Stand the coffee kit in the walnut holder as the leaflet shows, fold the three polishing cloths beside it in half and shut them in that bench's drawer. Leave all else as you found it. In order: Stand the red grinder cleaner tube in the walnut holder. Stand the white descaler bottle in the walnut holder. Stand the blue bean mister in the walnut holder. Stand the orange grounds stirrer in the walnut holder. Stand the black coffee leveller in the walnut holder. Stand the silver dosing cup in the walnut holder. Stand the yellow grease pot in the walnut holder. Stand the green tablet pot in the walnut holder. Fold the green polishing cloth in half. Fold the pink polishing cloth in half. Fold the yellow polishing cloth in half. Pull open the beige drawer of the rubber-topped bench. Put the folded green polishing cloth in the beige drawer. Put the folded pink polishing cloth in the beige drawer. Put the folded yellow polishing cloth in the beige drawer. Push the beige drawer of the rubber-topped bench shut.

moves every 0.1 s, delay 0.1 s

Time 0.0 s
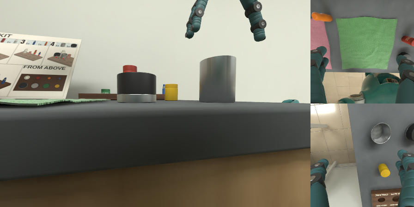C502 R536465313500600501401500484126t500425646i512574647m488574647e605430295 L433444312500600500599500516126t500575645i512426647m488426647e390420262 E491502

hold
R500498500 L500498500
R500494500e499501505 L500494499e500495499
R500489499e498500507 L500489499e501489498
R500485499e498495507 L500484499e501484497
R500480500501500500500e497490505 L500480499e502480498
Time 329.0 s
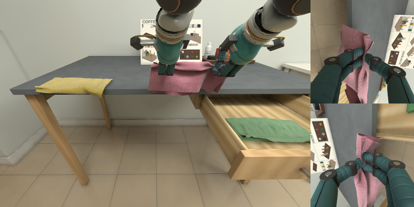C532 R551525350499567575501575433000t500495642i512507644m488507644e614476267 L508527346499567575500425567001t500512646i512494648m488494647e455438284 E500532

hold
hold
hold
hold
hold
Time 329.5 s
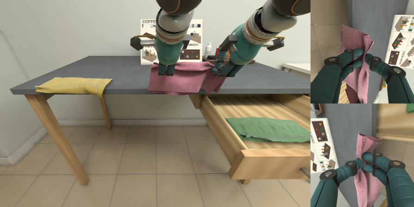C532 R551525350499567575501575433000t500495642i512507644m488507644e614476268 L508527346499567575500425567001t500512646i512494648m488494647e455438284 E500532

hold
hold
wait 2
B500499500
B500496500
B500492500
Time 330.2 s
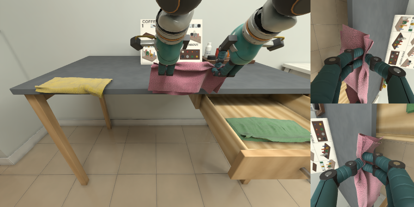C532 R551525350499567575501575433000t500495642i512507644m488507644e614476268 L508527346499567575500425567001t500512646i512494648m488494647e455438284 E500532

B500488500
B500484500
B500480500
B500477500
B499474500
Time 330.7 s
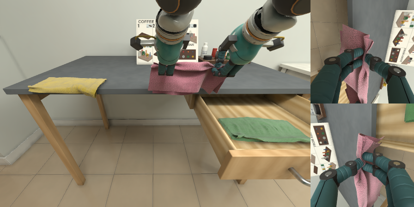C532 R551525350499567575501575433000t500495642i512507644m488507644e613476268 L508527346499567575500425567001t500512646i512494648m488494647e454438284 E500532

B499471500
B500468500
B500466500
B500464500
B500463500
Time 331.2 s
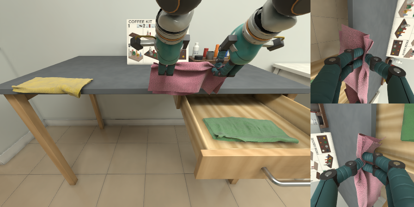C532 R551525350499567575501575433000t500495642i512507644m488507644e612476267 L508527346499567575500425567001t500512646i512494648m488494647e453438284 E500532

B500462500
B499462500
B499462500
B500463500
B500463500
